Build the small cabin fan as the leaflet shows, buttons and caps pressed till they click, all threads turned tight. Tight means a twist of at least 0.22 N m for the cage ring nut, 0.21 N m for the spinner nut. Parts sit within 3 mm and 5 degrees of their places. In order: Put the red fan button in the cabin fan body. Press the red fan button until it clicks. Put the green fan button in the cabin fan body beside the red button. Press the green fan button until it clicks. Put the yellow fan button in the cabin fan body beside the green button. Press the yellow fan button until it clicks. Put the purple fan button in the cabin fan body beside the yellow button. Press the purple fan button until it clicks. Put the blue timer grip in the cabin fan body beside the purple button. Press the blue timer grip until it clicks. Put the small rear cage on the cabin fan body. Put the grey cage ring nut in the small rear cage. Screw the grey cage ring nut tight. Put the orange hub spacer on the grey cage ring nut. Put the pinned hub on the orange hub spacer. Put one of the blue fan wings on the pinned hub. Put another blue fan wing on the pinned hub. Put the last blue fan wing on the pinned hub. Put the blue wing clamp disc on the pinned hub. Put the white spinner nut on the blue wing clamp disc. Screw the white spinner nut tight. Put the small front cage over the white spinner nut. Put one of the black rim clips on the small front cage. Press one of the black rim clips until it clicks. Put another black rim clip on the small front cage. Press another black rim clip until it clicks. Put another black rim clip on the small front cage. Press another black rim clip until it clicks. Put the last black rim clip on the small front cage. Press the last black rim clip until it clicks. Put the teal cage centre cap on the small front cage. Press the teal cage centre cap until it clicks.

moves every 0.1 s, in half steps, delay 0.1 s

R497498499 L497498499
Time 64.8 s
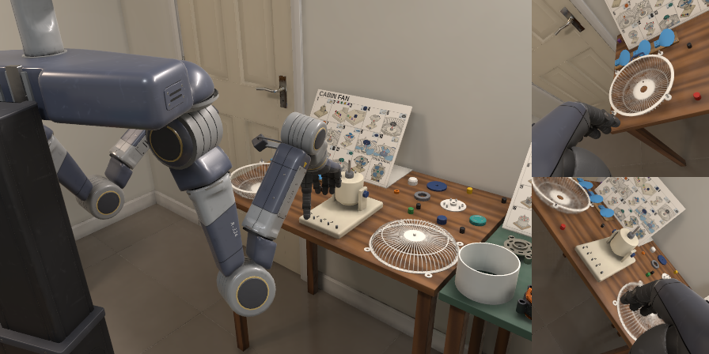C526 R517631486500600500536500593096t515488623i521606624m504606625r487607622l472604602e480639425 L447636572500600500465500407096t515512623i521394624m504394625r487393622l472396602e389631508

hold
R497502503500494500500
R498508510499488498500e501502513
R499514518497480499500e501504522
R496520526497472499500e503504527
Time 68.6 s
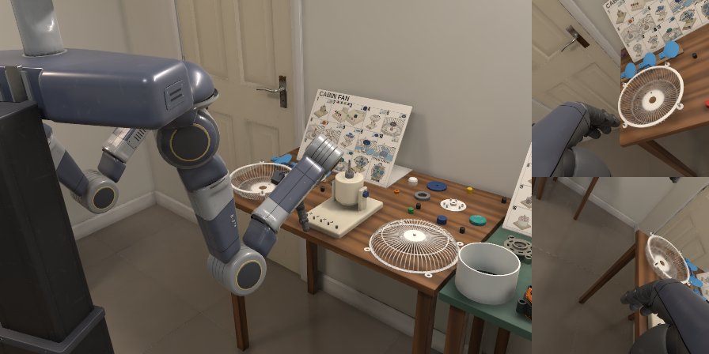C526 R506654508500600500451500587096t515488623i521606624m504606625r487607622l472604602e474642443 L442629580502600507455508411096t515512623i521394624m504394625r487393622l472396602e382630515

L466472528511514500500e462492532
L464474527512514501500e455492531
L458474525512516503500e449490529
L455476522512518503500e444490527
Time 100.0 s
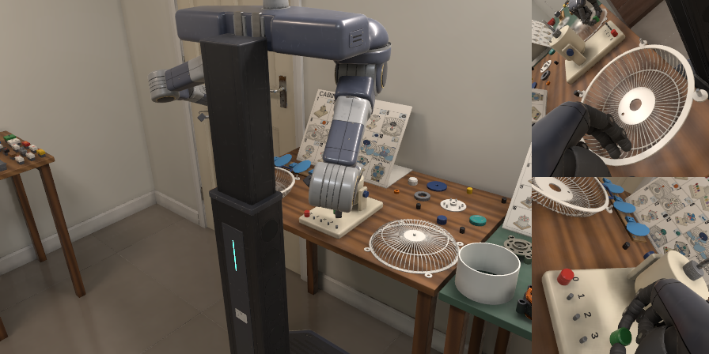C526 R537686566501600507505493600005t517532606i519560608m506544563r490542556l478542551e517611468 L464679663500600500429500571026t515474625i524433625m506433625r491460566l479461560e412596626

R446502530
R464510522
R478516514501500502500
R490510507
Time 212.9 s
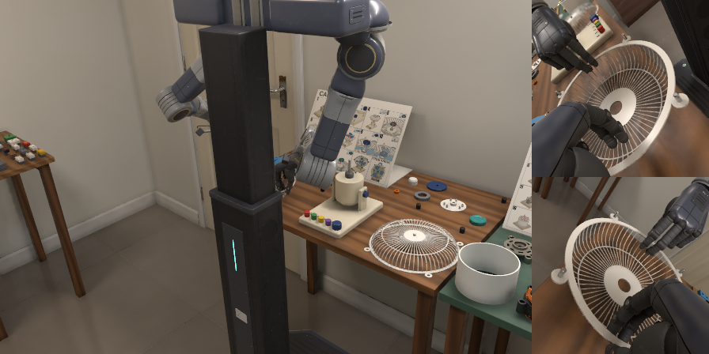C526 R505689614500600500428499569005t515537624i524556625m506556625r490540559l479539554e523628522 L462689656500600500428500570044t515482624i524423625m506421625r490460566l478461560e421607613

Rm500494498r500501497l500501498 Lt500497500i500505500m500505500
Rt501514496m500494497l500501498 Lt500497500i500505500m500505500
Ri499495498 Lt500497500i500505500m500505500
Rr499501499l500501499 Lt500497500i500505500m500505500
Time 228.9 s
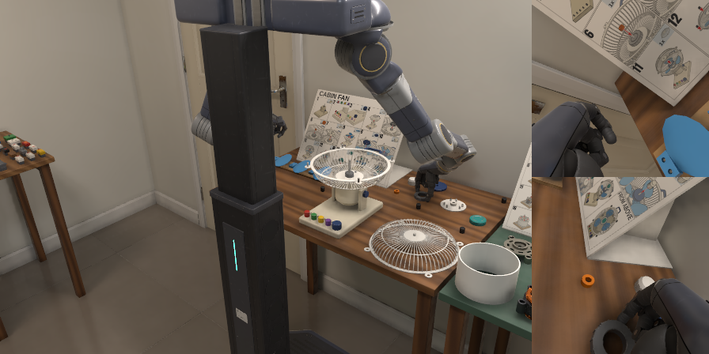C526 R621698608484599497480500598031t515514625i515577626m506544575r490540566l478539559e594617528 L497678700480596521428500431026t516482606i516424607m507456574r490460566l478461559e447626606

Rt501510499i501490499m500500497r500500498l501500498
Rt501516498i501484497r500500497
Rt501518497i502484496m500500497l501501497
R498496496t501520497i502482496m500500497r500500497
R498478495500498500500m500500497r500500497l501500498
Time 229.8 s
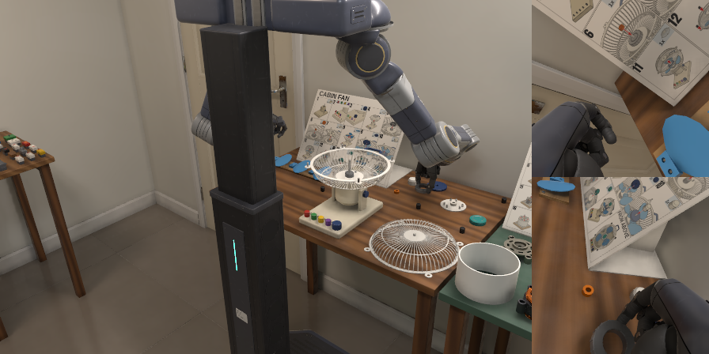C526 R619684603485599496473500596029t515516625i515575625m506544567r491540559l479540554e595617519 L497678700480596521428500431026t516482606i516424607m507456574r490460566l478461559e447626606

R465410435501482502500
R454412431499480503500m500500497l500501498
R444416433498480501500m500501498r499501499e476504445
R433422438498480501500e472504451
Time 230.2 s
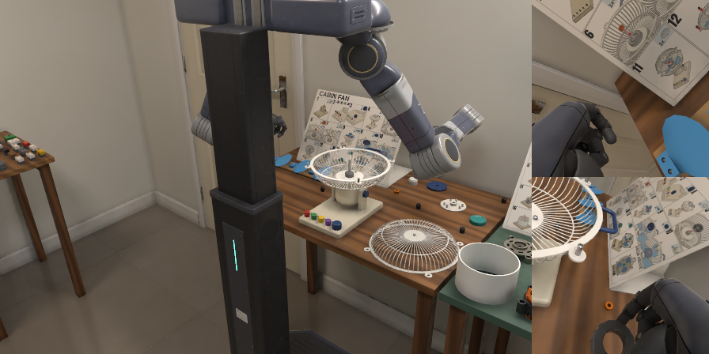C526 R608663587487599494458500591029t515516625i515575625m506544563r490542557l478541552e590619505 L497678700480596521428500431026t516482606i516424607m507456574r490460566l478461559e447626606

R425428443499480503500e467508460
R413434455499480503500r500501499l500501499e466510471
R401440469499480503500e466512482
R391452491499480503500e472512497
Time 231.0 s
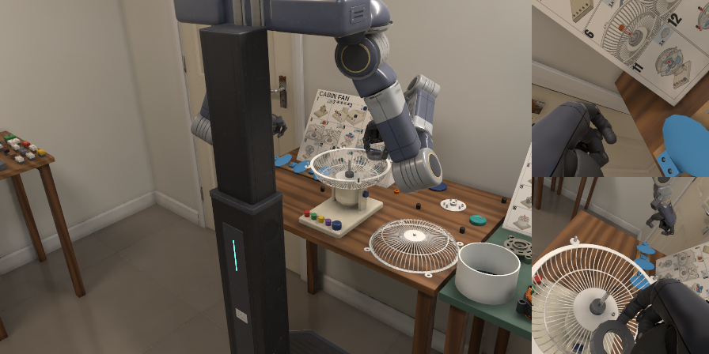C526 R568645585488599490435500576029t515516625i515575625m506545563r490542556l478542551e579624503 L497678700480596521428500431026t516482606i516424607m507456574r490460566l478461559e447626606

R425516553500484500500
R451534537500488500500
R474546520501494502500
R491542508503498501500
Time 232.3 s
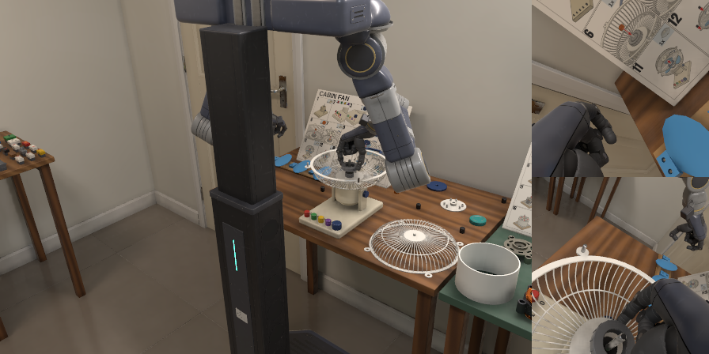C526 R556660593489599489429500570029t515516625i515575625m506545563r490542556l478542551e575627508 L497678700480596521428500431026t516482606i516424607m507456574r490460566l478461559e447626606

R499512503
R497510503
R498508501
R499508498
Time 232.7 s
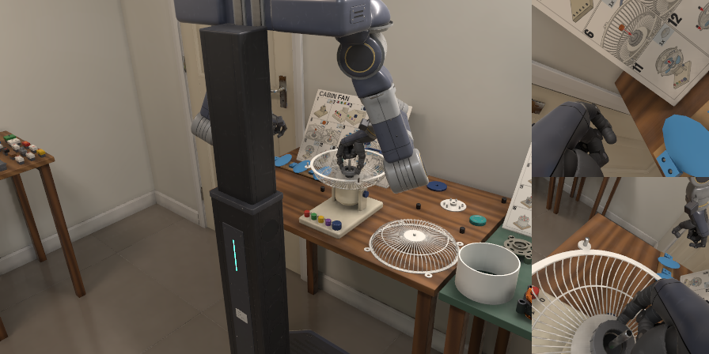C526 R556663594489599489429500570029t515516625i515575625m506545563r490542556l478542551e575627509 L497678700480596521428500431026t516482606i516424607m507456574r490460566l478461559e447626606

hold
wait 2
Rt501510499i501491499
Rt500501500i500499500
Rt500498500i500501500
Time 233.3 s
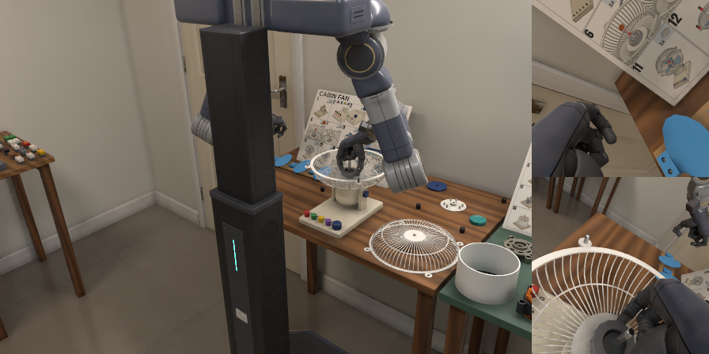C526 R556664594489599489429500570032t515514625i515577625m506545563r490542556l478542551e574627508 L497678700480596521428500431026t516482606i516424607m507456574r490460566l478461559e447626606

Rt500497500i500502500
Rt500497500i500503500
Rt500495500i500507500m500499503r500499502l500499501
Rt500496500m500499506r500497503l501497503
R500500496t500498500m500500506r500498506l500499504
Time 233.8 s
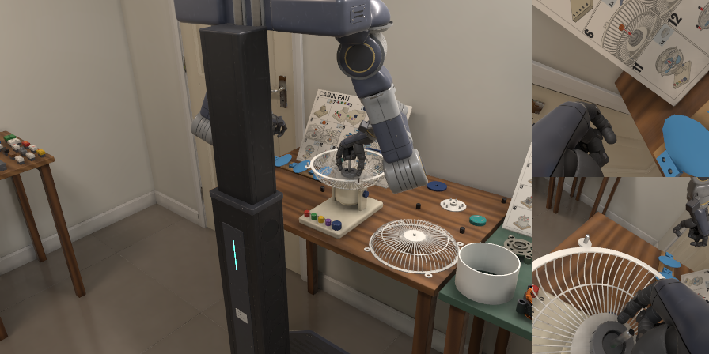C526 R556664594489599489429500570038t515510625i515582625m506544565r490542557l478541551e574627508 L497678700480596521428500431026t516482606i516424607m507456574r490460566l478461559e447626606

Rm500500506r500499504l500499503
Rm500500505r500500503l501499505
R497498499504500498500r500500502
R494498501513500494500m500500502r500500502l501500504e492500482
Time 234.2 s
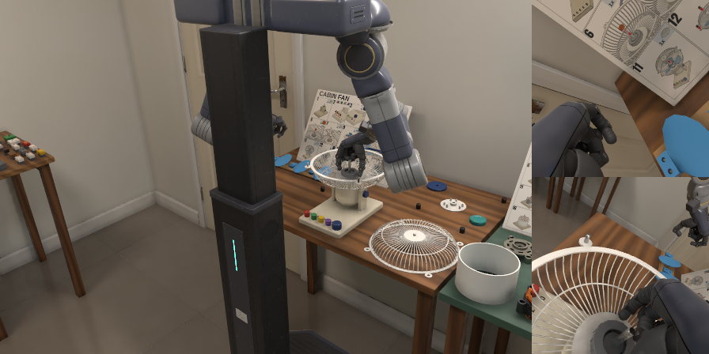C526 R556664594489599490429499570040t515509625i515584625m506544573r490540562l479539558e574627508 L497678700480596521428500431026t516482606i516424607m507456574r490460566l478461559e447626606

R489498500520500491500r500500502l500500502
R489496500520500491500r500500502
R481496495517500495500r500500502
R467498489t500502500
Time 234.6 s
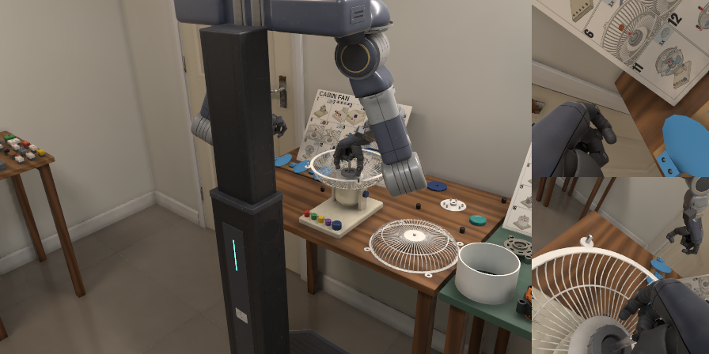C526 R554663595495600503429494570042t514507625i515584625m506544574r490540565l479539559e573626501 L497678700480596521428500431026t516482606i516424607m507456574r490460566l478461559e447626606

R459498492503500501500t502505500
R457498506502500504500t502507500
R464498522t501509500
R473500534503500503500t498510500e469520533
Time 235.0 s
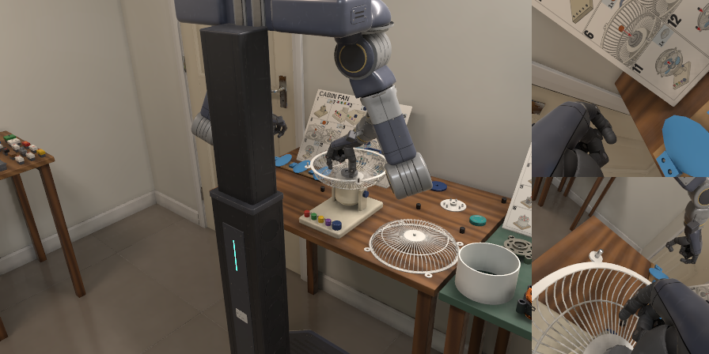C526 R546663594494600506429492570045t519504624i515584625m506544574r490540566l479539560e572626501 L497677700480596521428500431026t516482606i516424607m507456574r490460566l478461559e447626606

R492500541t496510500
R509500540t492507499
R524500535t488503499
R536502523t488497500
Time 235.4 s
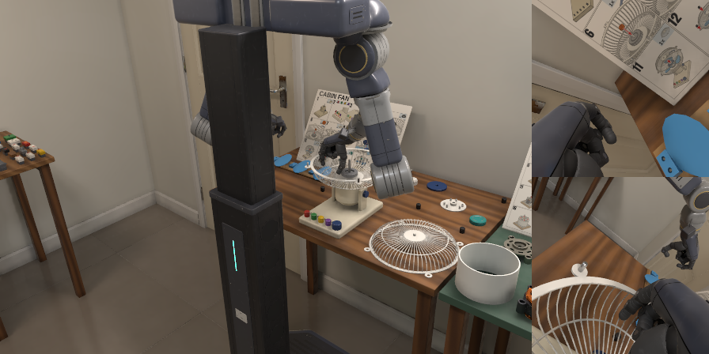C526 R544663603493599507429490570030t521518624i515584625m506544574r490540566l479539560e562631510 L496678700480596521428500431026t516482606i516424607m507456574r490460566l478461559e447627606

R539502505t491493500e494502520
R541502489499500498500t494489501e530494498
R540502476497500497500t498487501e523494488
R528502464497500497500t502487501e506496480
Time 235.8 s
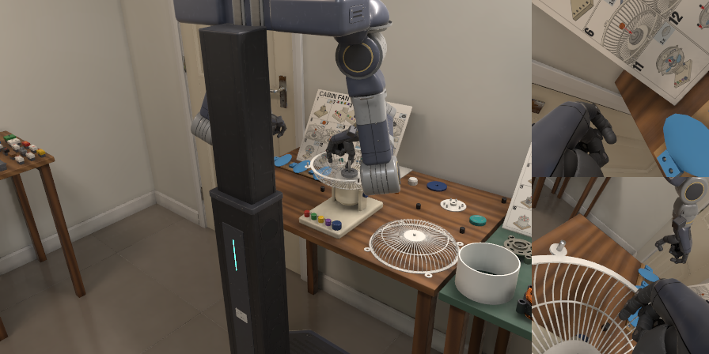C526 R552663604493600507429490570032t508517623i515584625m506544574r490540566l479539560e563631511 L497678700480596521428500431026t516482606i516424607m507456574r490460566l478461559e447626606

R512502458497500497500t505489500
R495502454t507492500
R488502464t508496500
R489500481t507500501
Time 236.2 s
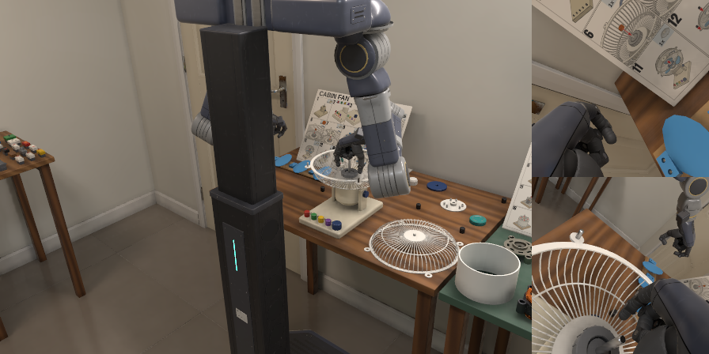C526 R555664596495600505429493570045t511504624i515584625m506544574r490540566l479539560e567628502 L497678700480596521428500431026t516482606i516424607m507456574r490460566l478461559e447626606

Rt503504501
Rt500505500
R500500500t500506500
R489500496t499506500
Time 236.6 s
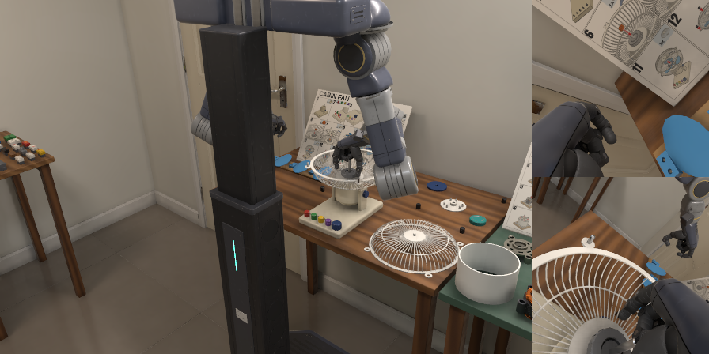C526 R554664595495600505429493570044t516505624i515584625m506544574r490540566l479539560e567628502 L497678700480596521428500431026t516482606i516424607m507456574r490460566l478461559e447626606

R473498488t499506500
R459498492501500502500t500508500
R456498504503500503500t501509500e494502501
R461498521t500511500
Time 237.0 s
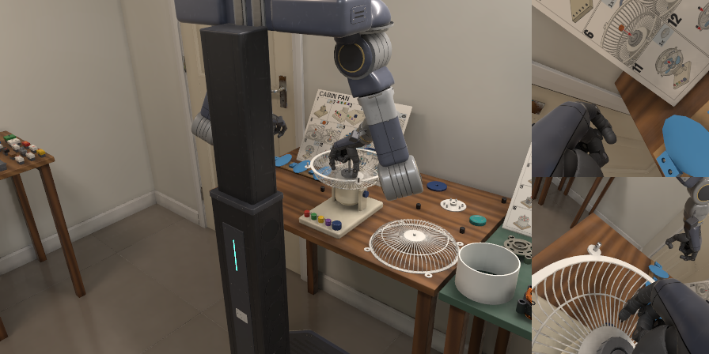C526 R548664593494600505429493570045t516504624i515584625m506544574r490540566l479539560e568627500 L497678700480596521428500431026t516482606i516424607m507456574r490460566l478461559e447626606

R474498535503500503500t498512500
R492498541
R510500542503500501500t492506500
R524500535t490501500
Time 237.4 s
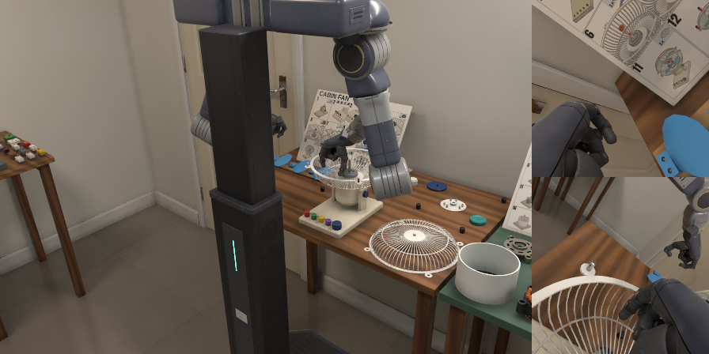C526 R543664600492599506429490570032t522517624i515584625m506544574r490540566l479539560e560631508 L497678700480596521428500431026t516482606i516424607m507456574r490460566l478461559e447627606

R536500521t490496500
R537502505499500498500t493493500
R540504491498500496500t495489500
R538504477t498486500
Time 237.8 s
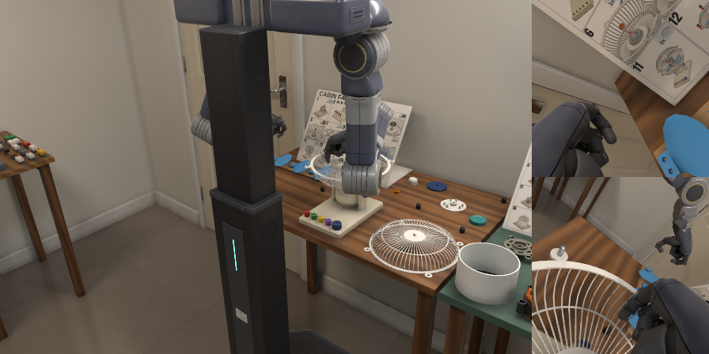C526 R550664605492599507429490570028t511521623i515584625m506544574r490540566l479539560e546632518 L497678700480596521428500431026t516482606i516424607m507456574r490460566l478461559e447627606

R528502464497498497500t501486501e549496463
R516500456497500497500t505487501e581488436
R497500453t508490501
R477502458t508495500
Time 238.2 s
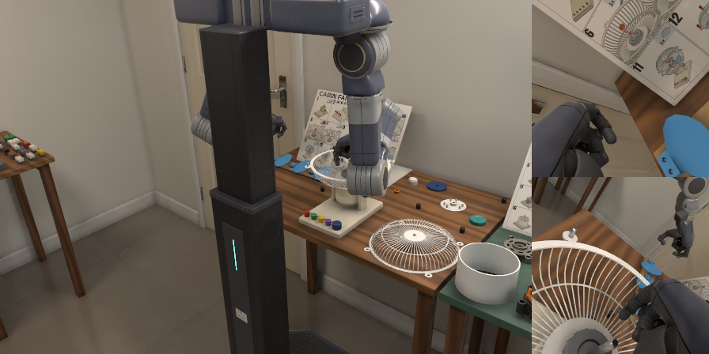C526 R555664598495600505429493570043t509506624i515584625m506544574r490540566l479539560e560630506 L497678700480596521428500431026t516482606i516424607m507456574r490460566l478461559e447626606

R463500470500500500500t506499500
R459500487t503504500e536484473
R459500505501500502500t501506500e524492494
R465498520503500503500t500508500e500506515
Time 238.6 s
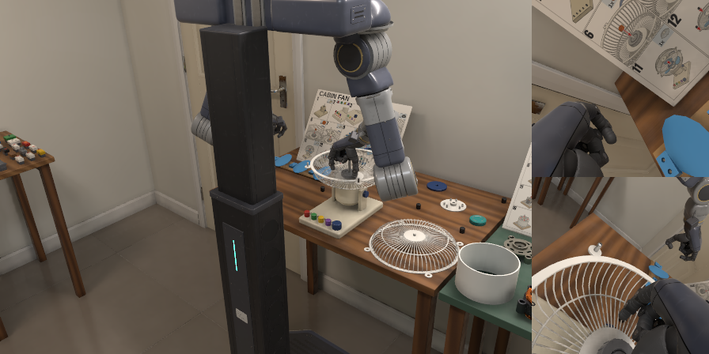C526 R547664594495600505429493570047t517502624i515584625m506544574r490540566l479539560e569627500 L497678700480596521428500431026t516482606i516424607m507456574r490460566l478461559e447626606

R477498532503500503500t498510501e476516530
R492496541503500503500t496510501e459520542
R508498542t492509500e445520548
R524500535t488505500e433520551
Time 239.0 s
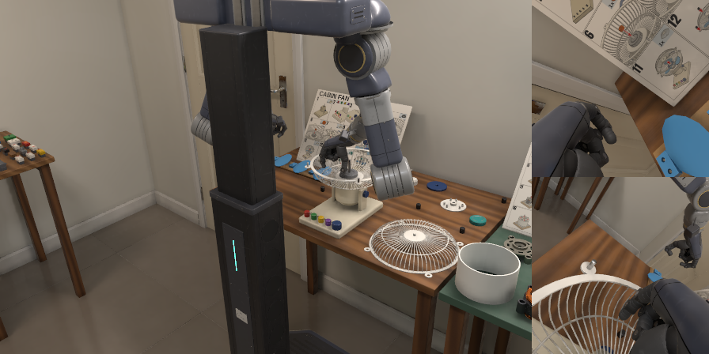C526 R543664601492599507429490570034t524515625i515584625m506544574r490540566l479539560e561630507 L497677700480596521428500431026t516482606i516424607m507456574r490460566l478461559e447626606

R536502523t487499499e418516556
R543502507t491494500
R544500491499498498500t493490500
R537502475498498496500t497487500
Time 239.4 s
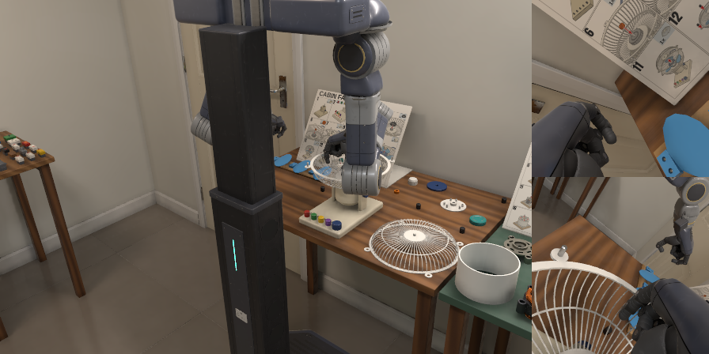C526 R550664605492599507429490570029t511520624i515584625m506544574r490540566l479539560e546632518 L497678701480596521428500431026t516482606i516424607m507456574r490460566l478461559e447626606

R528502464497500497500t501487500
R516502456497500497500t504488500
R498502455t507491501
R488502462t508495501
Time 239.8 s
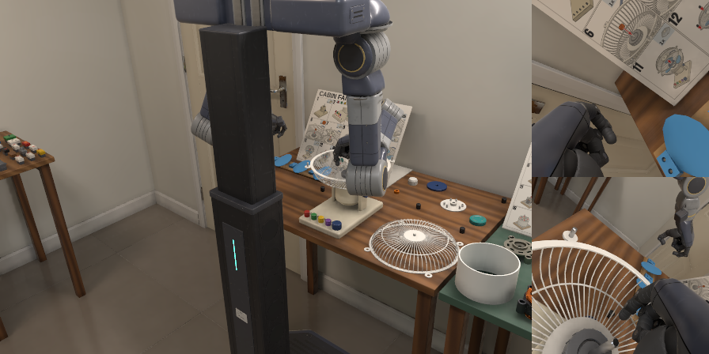C526 R555664598495600505428493569043t509506623i515584625m506544574r490540566l479539560e561630506 L497678700480596521428500431026t516482606i516424607m507456574r490460566l478461559e447626606

R489500481t505501501
Rt503505500
Rt501505500
Rt500505500
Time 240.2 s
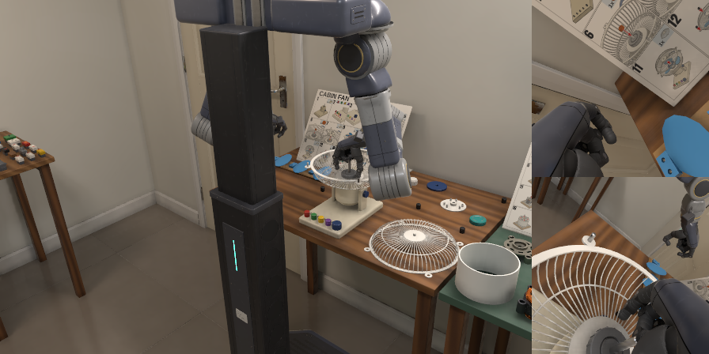C526 R554665595495600505429493570044t515505624i515584625m506544574r490540566l479539560e564629503 L497678700480596521428500431026t516482606i516424607m507456574r490460566l478461559e447626606

R501500497496500502500
R505500498490500502500t500506500
R508500499485500505500t500506500
R506504493482500508500
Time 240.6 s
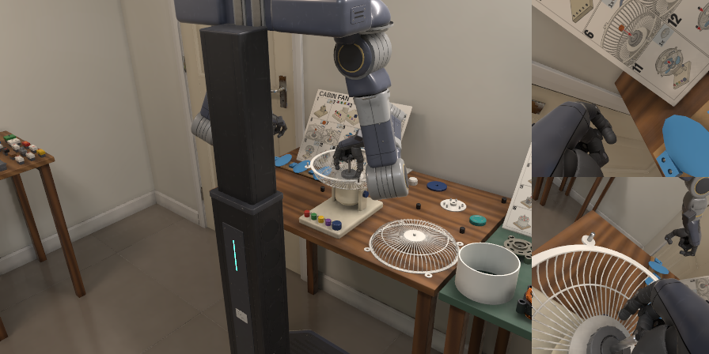C526 R555665595493600500429495570040t516509624i515584625m506544574r490540566l479539560e559631508 L497678700480596521428500431026t516482606i516424607m507456574r490460566l478461559e447626606

R503508488482500508500t499503500e521500517
R504504494486488504500t499501500e584486502
R506498499496470500500t500499500
R503496501500468500500t500507500i500492500
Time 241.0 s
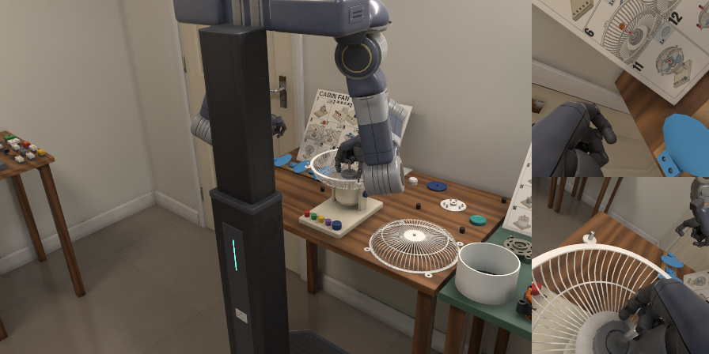C526 R556666593490599488424500565037t514512624i515584625m506544574r490540566l479539560e570629512 L497678700480596521428500431026t516482606i516424607m507456574r490460566l478461559e447626606

Rt500502500i500497500
Rt501509499i501491499m500500499r500501499l500501499
Rt500503500i500500499m500500501r500500501l500501500
Rt500501500i500498500r500500501
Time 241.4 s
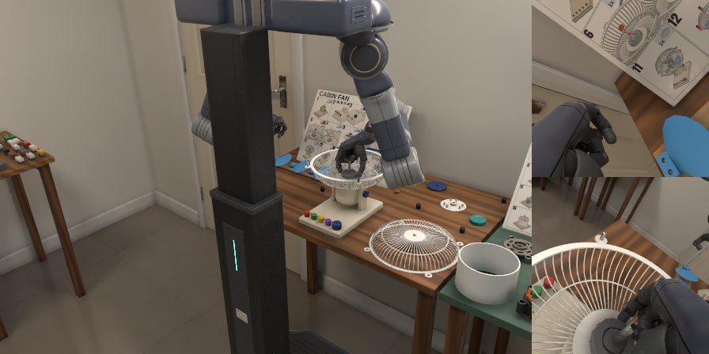C526 R556665594491599487418500557030t515516624i515579625m506544574r490540565l478539559e574628514 L497678700480596521428500431026t516482606i516424607m507456574r490460566l478461559e447626606

Rt501509499i501490499m500500499r500500499l500500499
Rt502519497i502481497m500500497r500500497l500500497
Rt502523496i502478496l501500497
R498500496500510500500m500500497r500500497
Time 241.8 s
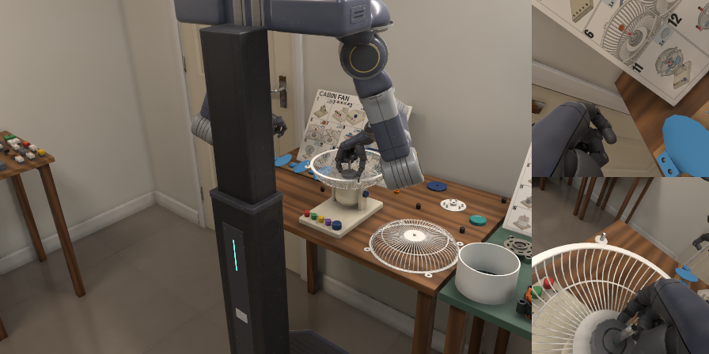C526 R556665594491599487418500557029t515517624i515577625m506544572r490540564l478540557e574628514 L497678700480596521428500431026t516482606i516424607m507456574r490460566l478461559e447626606

R498500495500532500500t502524495i502477495m500500497r500500497l501501498
R500500496500546500500m500500497l500500498e424516472
R501500497500546500500m500500497r500500497l500500498e462502464
R502500499502544499500t504524495m500500497l500500498
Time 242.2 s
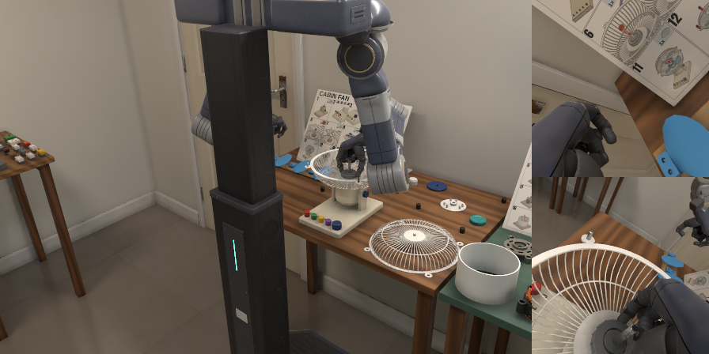C526 R556665593488599490437500578028t514517624i515576625m506544568r490540560l479540554e563630508 L497678700480596521428500431026t516482606i516424607m507456574r490460566l478461559e447626606

R501500497500548500500m500500497r500501497l500501498
R501500497500550500500e532476440
R500500496500552500500m500500497l500501498e543470444
R500500496500552500500r499501498e540470452
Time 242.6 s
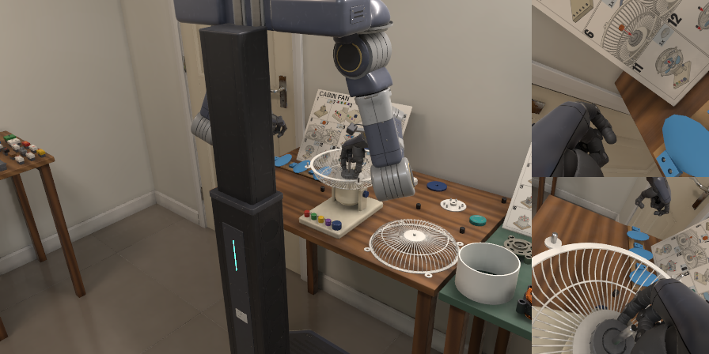C526 R556665593485599494465500594028t515517624i515576625m506544565r490541558l479541553e569625496 L497678700480596521428500431026t516482606i516424607m507456574r490460566l478461559e447626606

R500500496500552500500e530476463
R500500496500552500500m500501499r500501499e518482472
R500500496500552500500e509488481
R500500496500548500500r500502499e502494490
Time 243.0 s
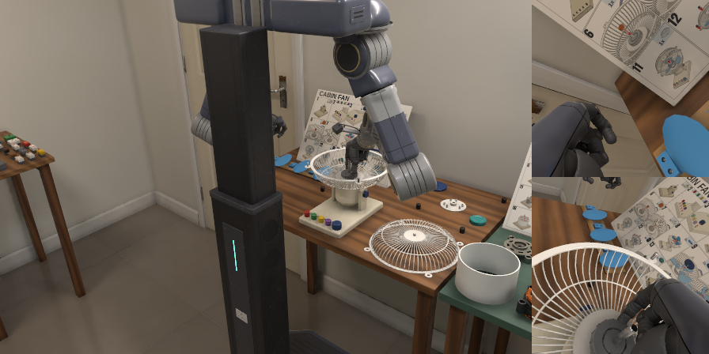C526 R556665593485599500504500600028t515517624i515577625m506545563r490542556l478541551e573621489 L497678700480596521428500431026t516482606i516424607m507456574r490460566l478461559e447626606

R499500498500528500500
R499500498500510500500
hold
hold
